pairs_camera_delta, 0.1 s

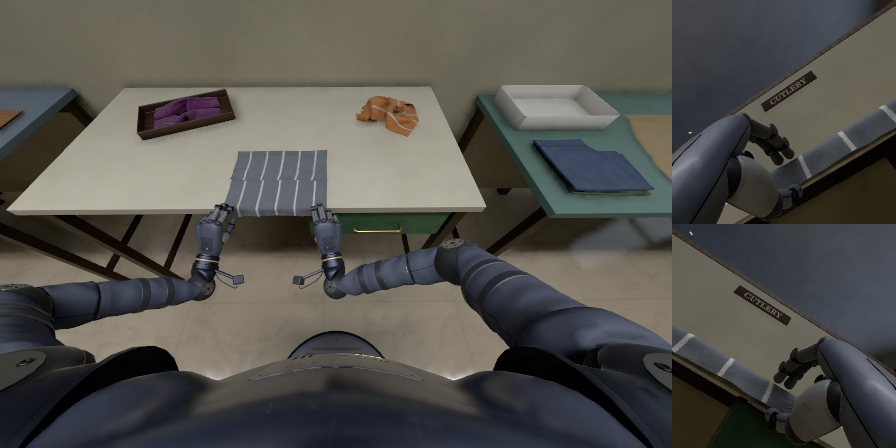R -56 -29 697, -19 -62 76, -6 -77 -64, 29, tips 15 25 124, 24 68 125, 6 70 125, -10 40 66, -21 39 60. L -325 -28 696, 13 -63 77, -4 77 64, 29, tips 15 -25 124, 24 -69 125, 6 -70 125, -10 -40 66, -21 -39 59. Base. Head 0 57. Camera 1402, 0 -54 -84

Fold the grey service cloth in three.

R: position x=+0 y=-2 z=-2 grip=-7 thumb thumb_x=+0 thumb_y=+3 thumb_z=+0 index index_x=+0 index_y=-4 index_z=+0 middle middle_x=+0 middle_y=-5 middle_z=+0 ring ring_x=+0 ring_y=+0 ring_z=+0 little little_x=+0 little_y=+0 little_z=+0 | L: position x=+0 y=-2 z=-2 rotation rx=-0.2 ry=-0.1 rz=+0.0 grip=-7 thumb thumb_x=+0 thumb_y=-3 thumb_z=+0 index index_x=+0 index_y=+5 index_z=+0 middle middle_x=+0 middle_y=+4 middle_z=+0 ring ring_x=+0 ring_y=+0 ring_z=+0 little little_x=+0 little_y=+0 little_z=-1 | base forward=+0 left=+0 turn_left=+0.0
